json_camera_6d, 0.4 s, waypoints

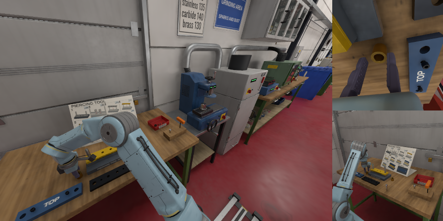R -446 321 554, 0 88 48, 55 40 -73, 37. Base. Camera 585, 0 -88 -48
{"arm": {"position": [-0.446, 0.321, 0.554], "rotation": [0.833, -0.262, 0.488, 0.554, 0.401, -0.730], "gripper": 0.037}, "base": [0.000, 0.000, 0.000]}

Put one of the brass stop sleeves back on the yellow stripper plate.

{"arm": {"position": [-0.447, 0.334, 0.562], "rotation": [0.835, -0.261, 0.484, 0.549, 0.407, -0.729], "gripper": 0.037}, "base": [0.000, 0.000, 0.000]}
